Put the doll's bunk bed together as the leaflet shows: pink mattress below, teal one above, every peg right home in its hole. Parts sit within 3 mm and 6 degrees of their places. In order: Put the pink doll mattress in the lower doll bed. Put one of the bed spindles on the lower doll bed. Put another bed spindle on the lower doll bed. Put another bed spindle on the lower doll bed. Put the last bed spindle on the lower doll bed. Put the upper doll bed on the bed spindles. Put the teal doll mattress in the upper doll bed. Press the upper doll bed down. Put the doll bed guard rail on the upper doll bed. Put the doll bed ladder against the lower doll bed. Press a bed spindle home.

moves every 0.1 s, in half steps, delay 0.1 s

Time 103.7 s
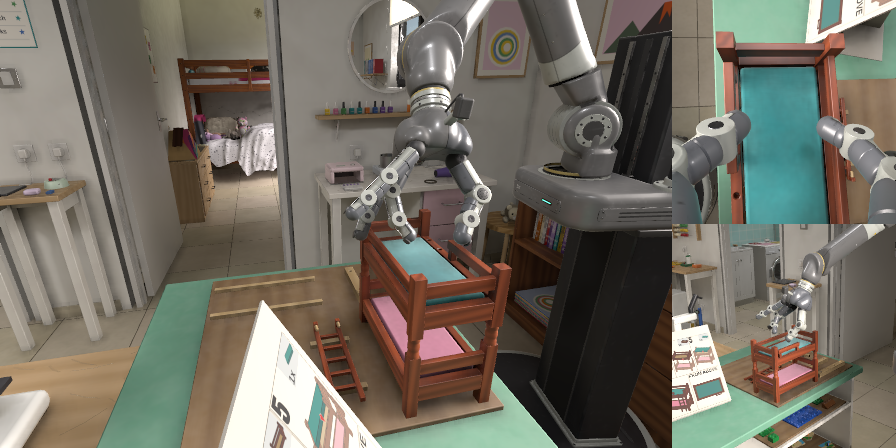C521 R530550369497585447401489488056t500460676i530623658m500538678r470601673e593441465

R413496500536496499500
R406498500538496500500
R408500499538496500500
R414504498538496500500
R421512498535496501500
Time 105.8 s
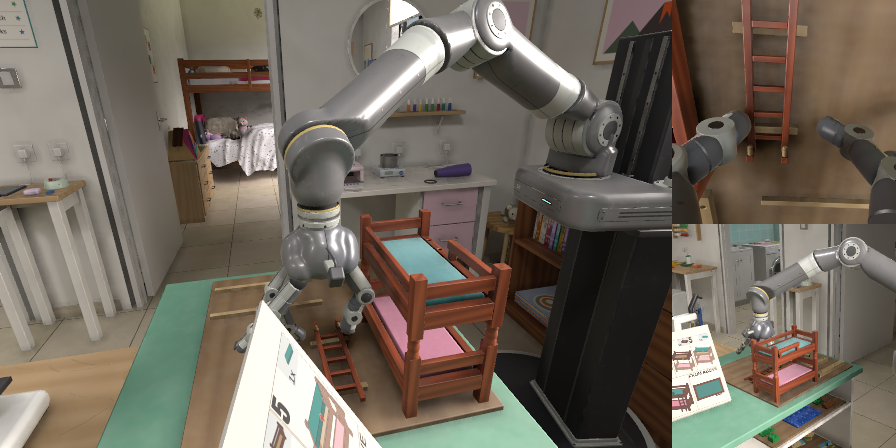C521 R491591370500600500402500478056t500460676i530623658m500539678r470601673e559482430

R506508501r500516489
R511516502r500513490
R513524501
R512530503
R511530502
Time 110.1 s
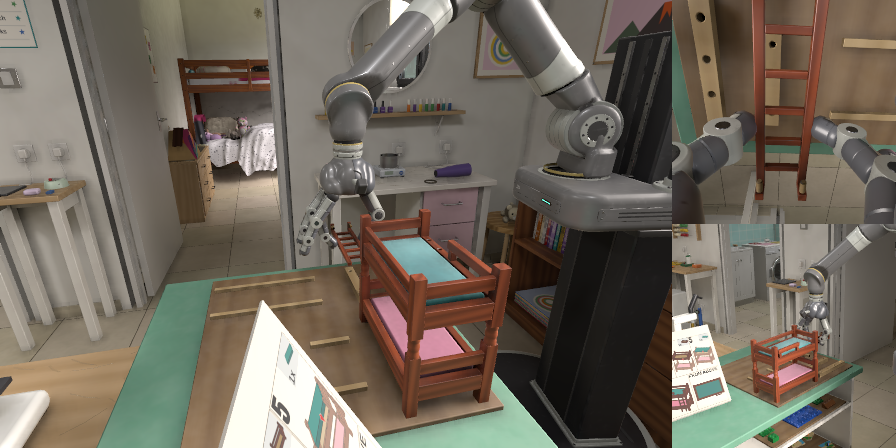C521 R505578431499600500402499479043t500466675i530597676m500532678r470597676e578451466

R546488510
R527492505
hold
hold
R500500500
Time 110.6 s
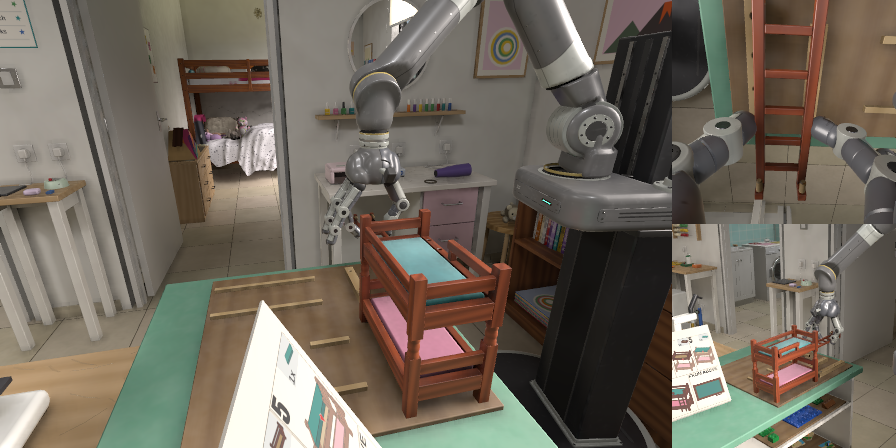C521 R516575434499600500402499479043t500465676i530596676m500532678r470595677e587445467

hold
hold
R496500500 B498500500
R488500500 B496500500
R486498500 B493500500
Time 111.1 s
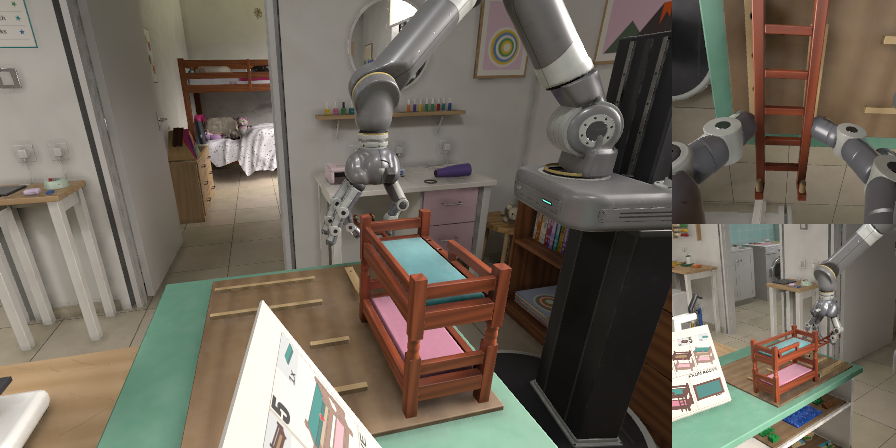C521 R515575434500600500402500479043t500465676i530596676m500532678r470595677e587445467

R481498500 B490500500
R478500498 B488500500
R475500499 B487500500
R472500499 B486500500
R471500501 B485500500
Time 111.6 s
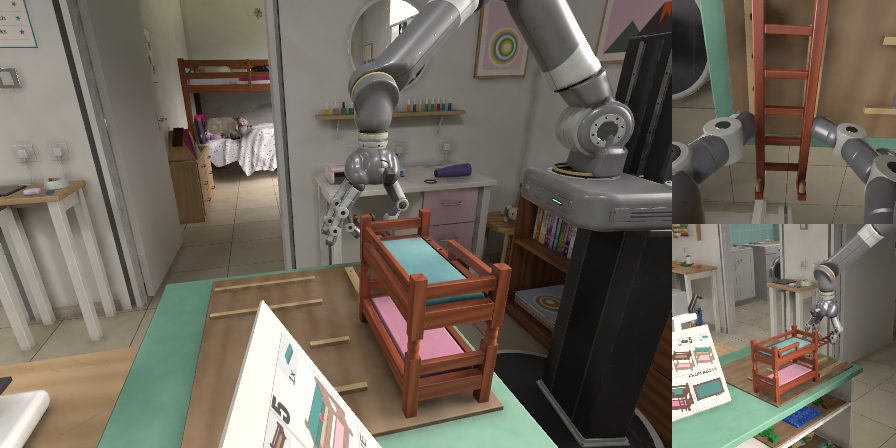C521 R515575434500600500402500479043t500465676i530596676m500532678r470595677e589448467

R474500500 B486500500
R474500500 B487500500
R477500500 B489500500
R482500498 B491500500
R487498499 B493500500
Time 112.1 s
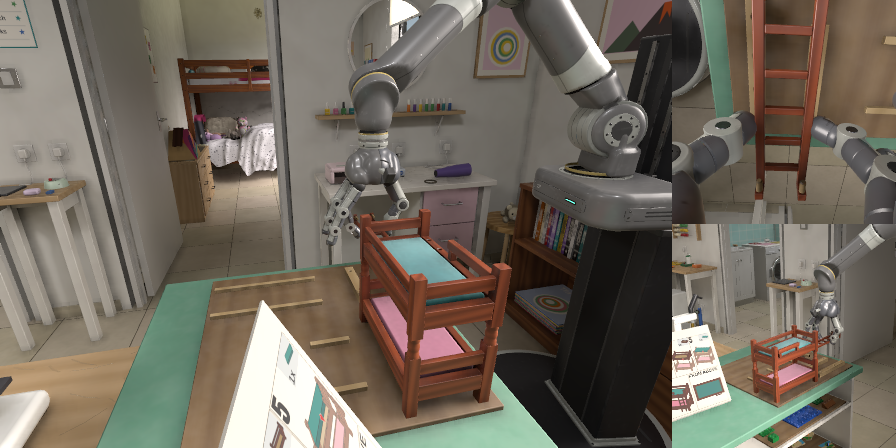C521 R516575434500600500402500479043t500465676i530596676m500532678r470595677e591451467

R493500500
B499500500
hold
hold
hold
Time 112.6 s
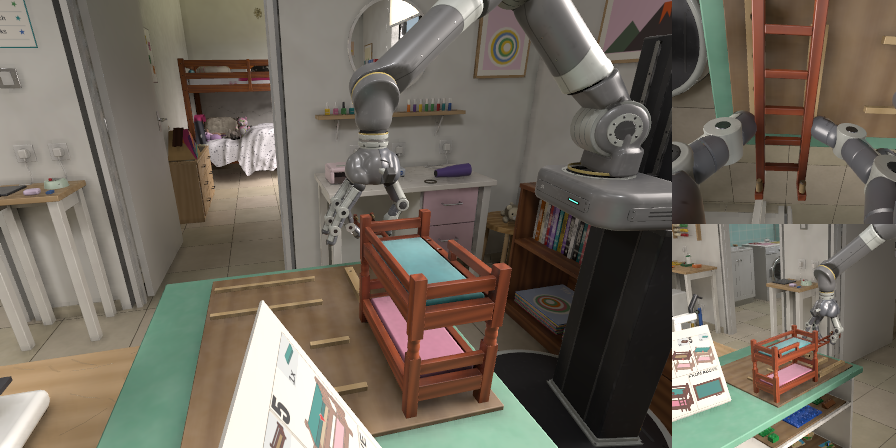C521 R516575434500600500402500479043t500465676i530596676m500532678r470595677e592452467

R503500492
R505498480
R508492465498500499500
R509486459494500499500
R509478463487502499500
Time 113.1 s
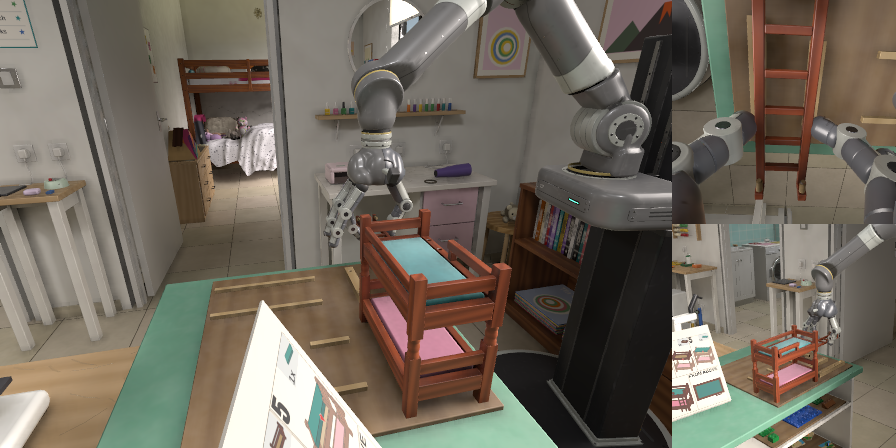C521 R517574429500600499402500479043t500465676i530596676m500532678r470595677e592452465

R505468473479502496500
R502460485471500494500
R501458494465500492500
R500460496462500493500
R501462494460500492500
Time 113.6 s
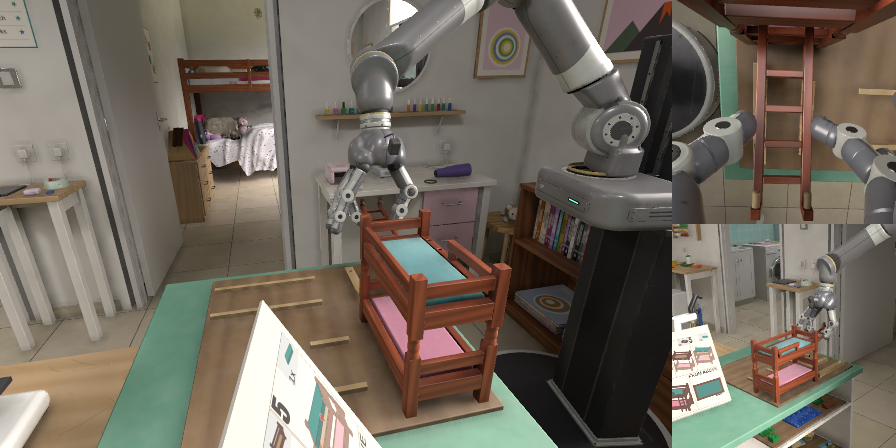C521 R518564423505597476402500480043t500465676i530596676m500532678r470595677e595450472

R502466489461500490500
R501468487461500490500
R503472483460500492500
R504474479460500492500
R506476475460500492500
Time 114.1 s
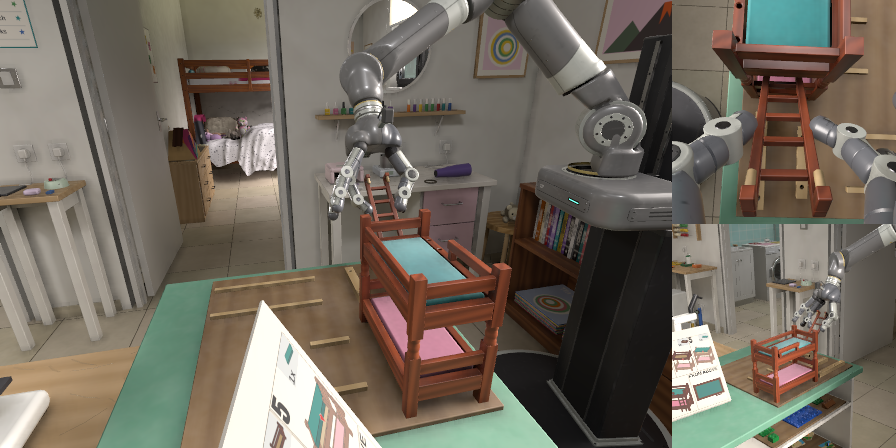C521 R519555418512582444402500479043t500465676i530596676m500532678r470595677e594453486

R505480473460500492500
R506486471463500491500
R506488471465502492500e481544554
R508492479471506494500e491534549
R513496494480510495500
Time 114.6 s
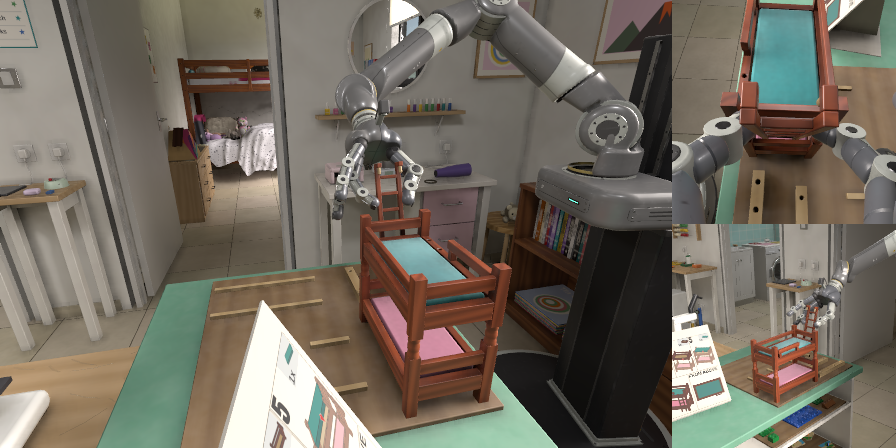C521 R521550410516558420402500480043t500465676i530596676m500531678r470595677e590463500

R520502505494516499500
R527508517508522498500
R536514522517526496500
R538518522521528497500
R540518515522528495500
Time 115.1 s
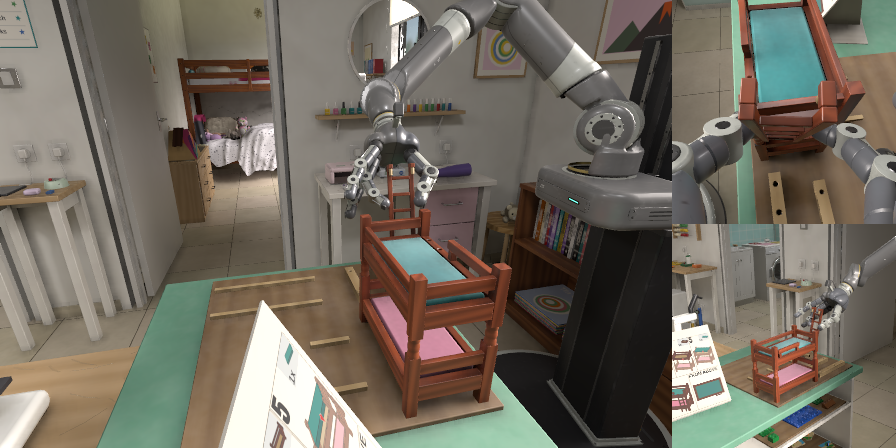C521 R528552413502560420400503499043t500465676i530596676m500532678r470595677e599457503

R543518510523528493500
R546520502522528495500
R546518494519530496500
R547516485518532497500
R549516479517534499500
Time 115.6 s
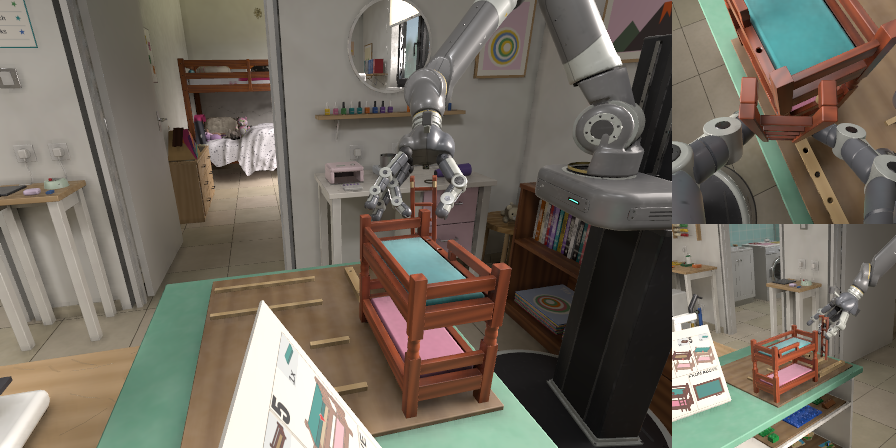C521 R539558414485574435404505528043t500465676i530596676m500532678r470595677e616441489

R548518476515534498500
R545518476515534498500
R538518477513534498500
R531516477510534499500
R518516476504536500500
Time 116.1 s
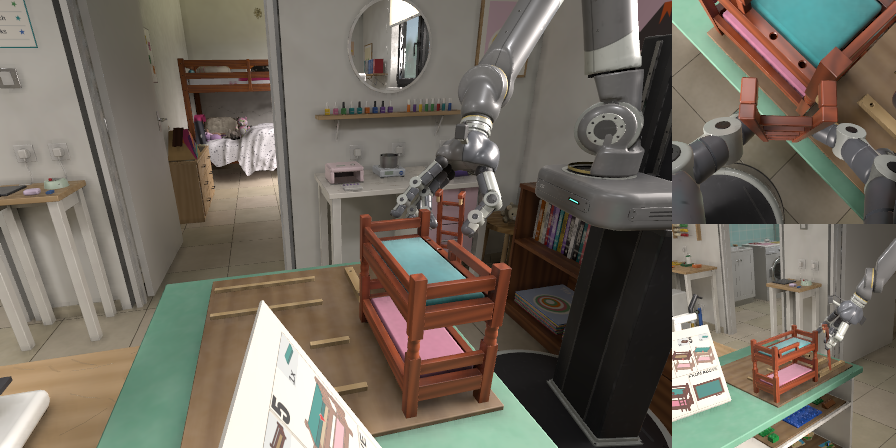C521 R551563408467583454419501559043t500465676i530596676m500531678r470595677e632433470

R504518474501536503500
R499520476501536503500
R498518477499536502500
R497514475498536503500e429524534
R495514474497536505500e428526514
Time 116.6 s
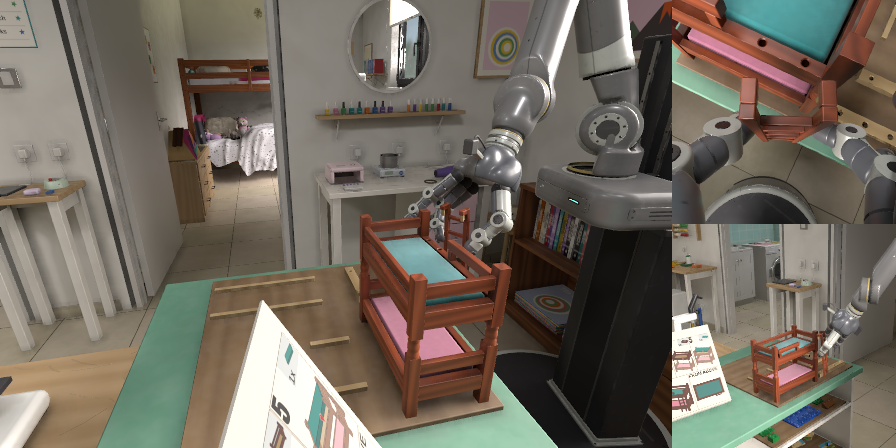C521 R552568403454583467441500581043t500465676i530596676m500531678r470595677e626434471

R494516472498536503500e432526488
R494518472500536504500e438526471
R489518476500532504500e443526467
R484516481498524503500e450524471
R481514486499516502500e456522480
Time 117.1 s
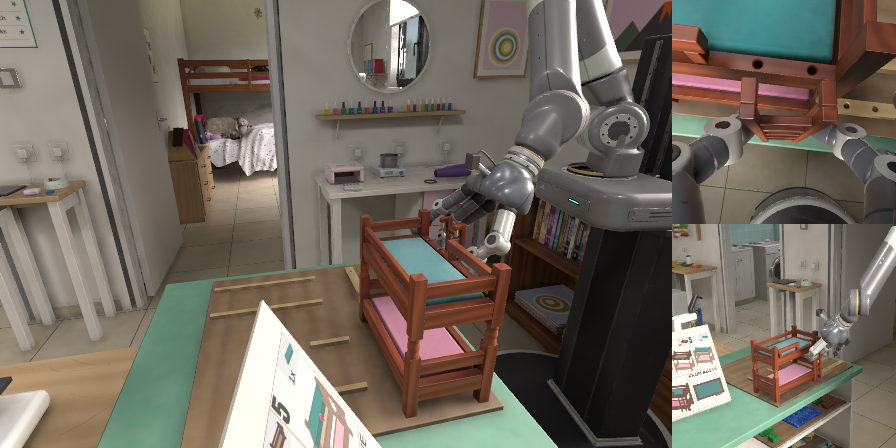C521 R549573395442580484474500596043t500465676i530596676m500531678r470595677e608441469

R480514490500508500500
R484510495
R491506499
R496500500
R498500499
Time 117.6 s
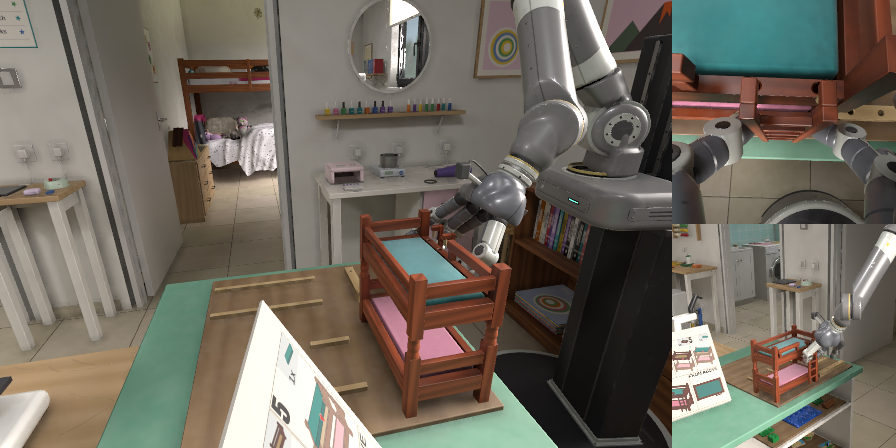C521 R545576394442580487479500598043t500465676i530596676m500531678r470595677e600446466

hold
hold
R497498501504502498500
R494498499506502494500
R494498499505502492500
R494498501505502492500
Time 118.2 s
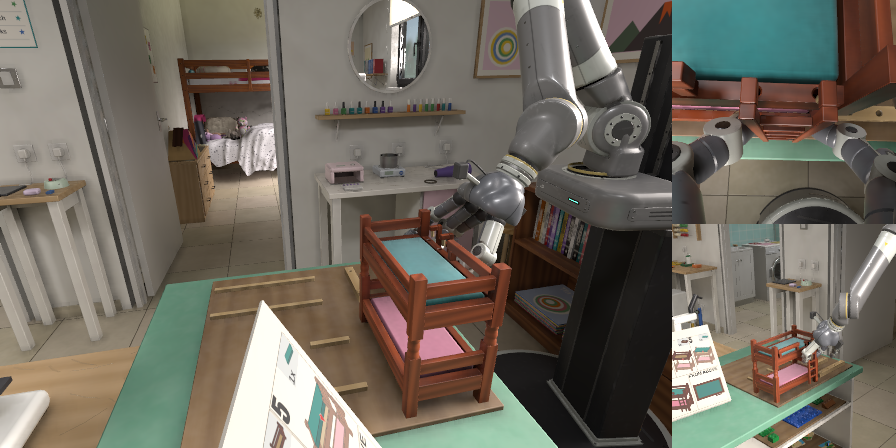C521 R545575393443581490480498598043t500465676i530596676m500531678r470595677e600446465

R496502502504500493500
R498506499
R500510500
R502512501
R500512500499500502500
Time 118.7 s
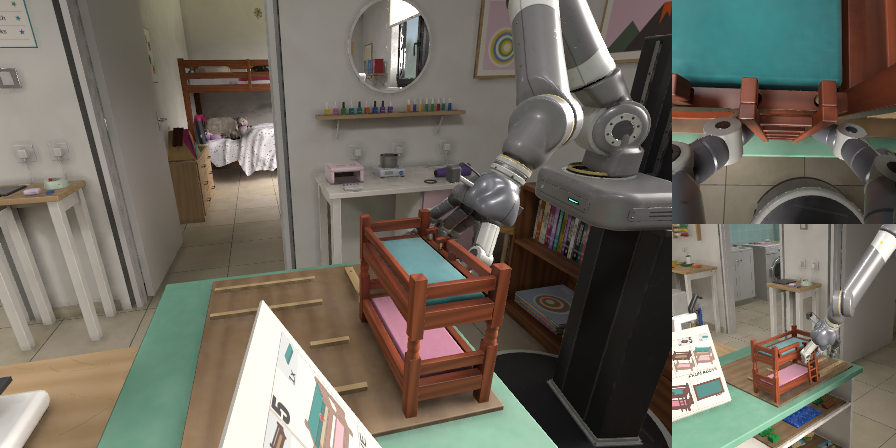C521 R544577393447584492480497598043t500465676i530596676m500531678r470595677e598447465

R500512500498500503500
R500510500
R500506500501500503500
hold
hold
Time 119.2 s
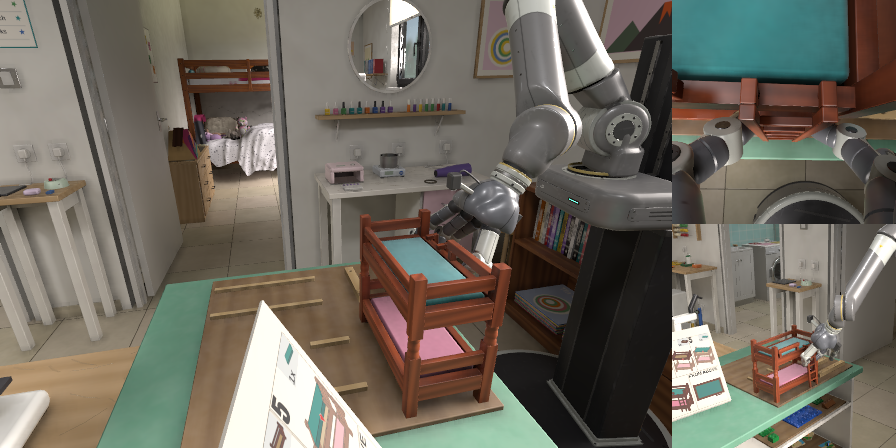C521 R544579393445583492480497598043t500465676i530596676m500531678r470595677e596449464

hold
Rt500504499m500494499
R500502500t500501500m500500501
Rt500498500m500501500
Rt500497500m500503500
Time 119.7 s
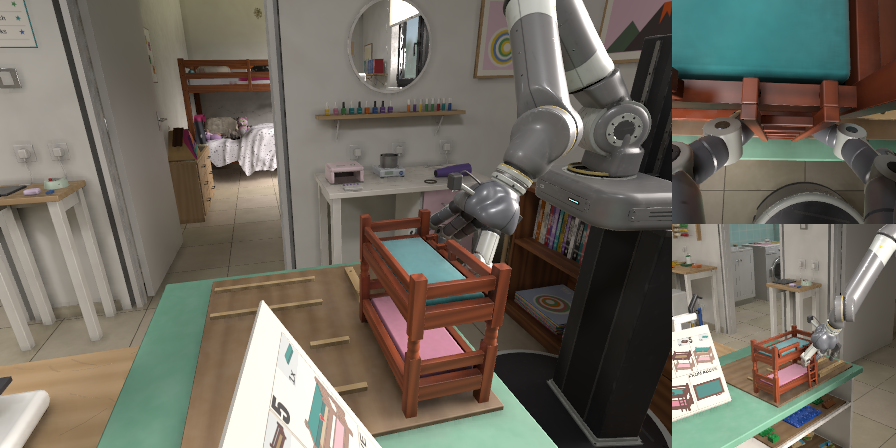C521 R544580393445583492480497598044t500465676i530596676m500532678r470595677e596449464

hold
hold
hold
Rm500502500
R502498501
R506498501
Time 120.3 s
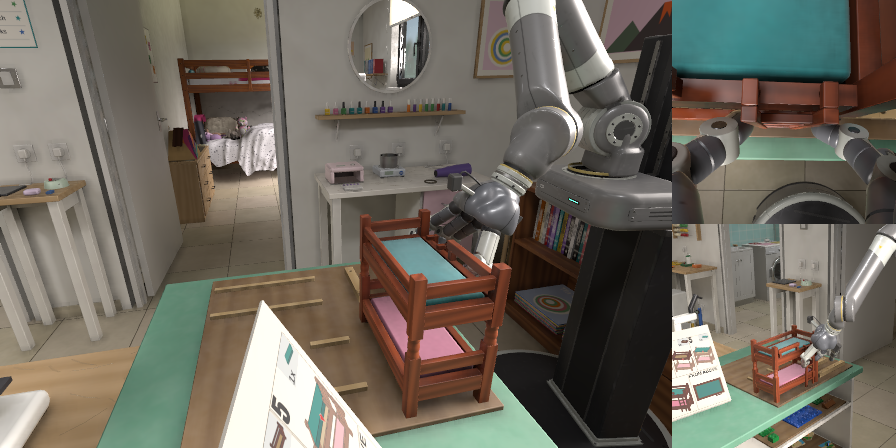C521 R544580393445583492480497598049t500462676i530596676m500534678r470595677e596449464

R514498504
R523496505499500497500i500512493r500512493
R534488507501500494500i500517490r500517491
R542478508502502489500i500518489r500519489
R549468509503502483500i500517488r500518488e550470517
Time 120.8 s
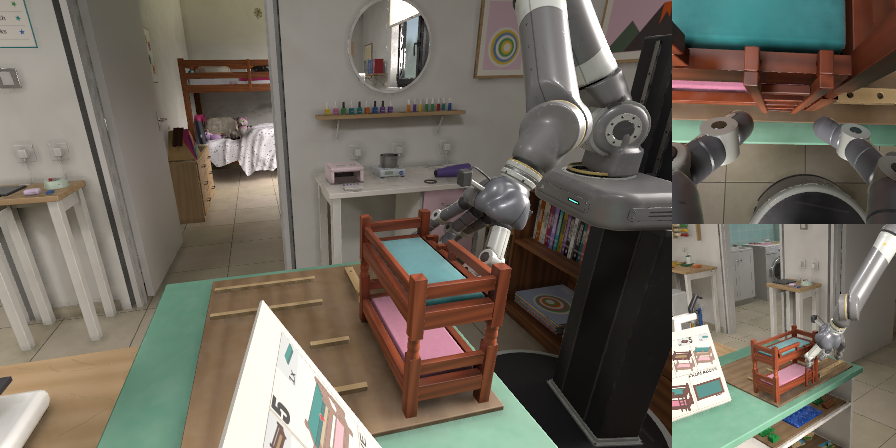C521 R550578395447585492481497598050t500462676i530607670m500535678r470607670e600446464

R551458513505500477500i500513490r500512491e555472529
R548454513506500475500i500510492r500510492e550476533
R541456509506500475500
R533466504504500479500r500503497
R521478504502500485500
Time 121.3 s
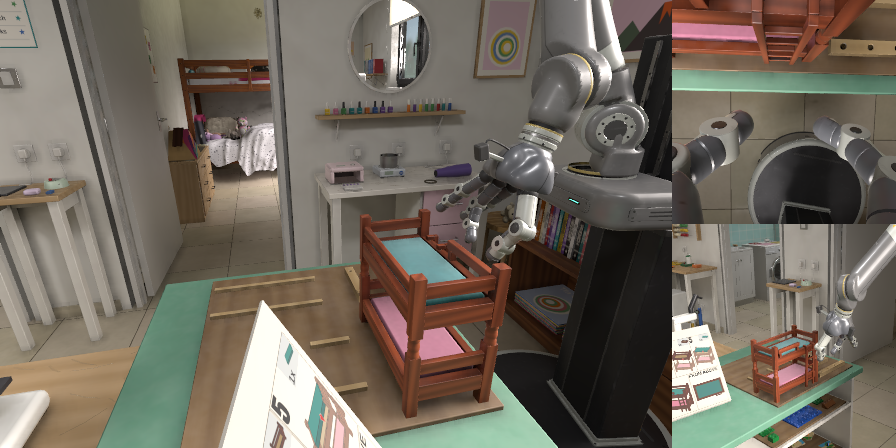C521 R563567398464593496481497598050t500462676i530624658m500535678r470623659e614439470

R512488503501500491500r500502498
R504496500500500496500r500504496
hold
R500500500r500504496
hold
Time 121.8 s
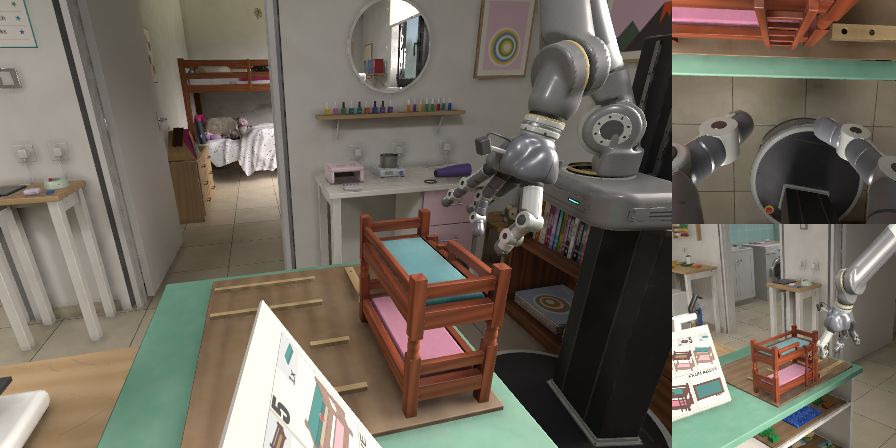C521 R565565398470595497480497598050t500462676i530624657m500535678r470622659e615439474

hold
Rr500504496
hold
hold
hold
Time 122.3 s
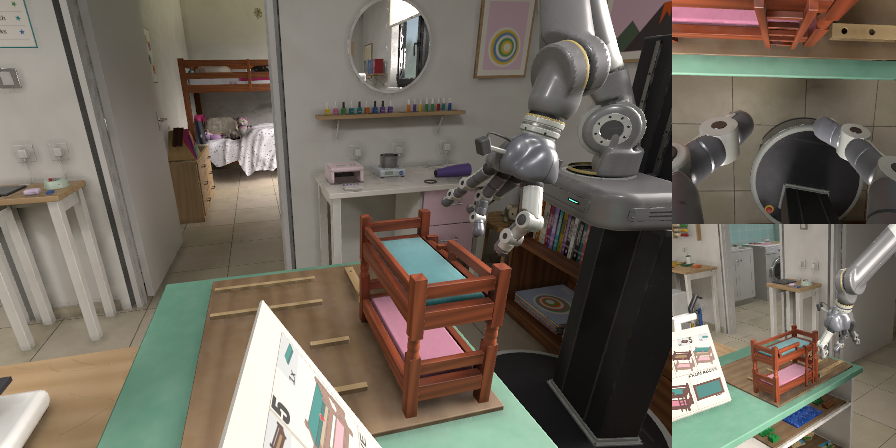C521 R566565398470595497481497598050t500462676i530624657m500535678r470622659e615439474

hold
hold
hold
hold
hold
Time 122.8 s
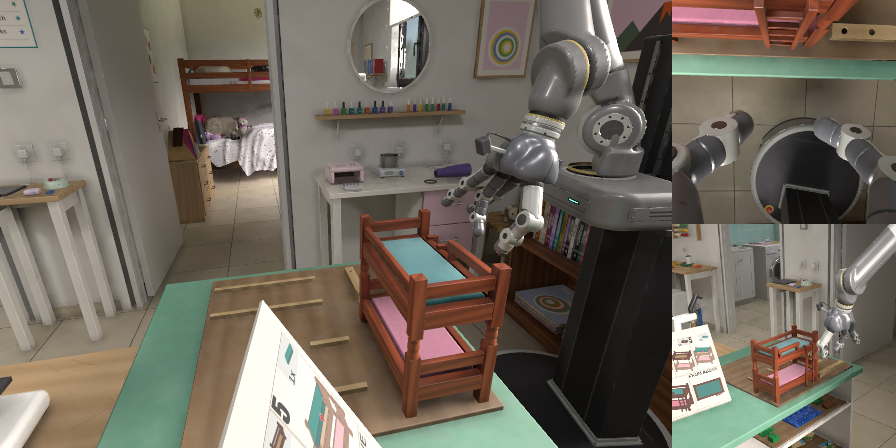C521 R566564398470595497481497598050t500462676i530624657m500535678r470622659e615439474

done
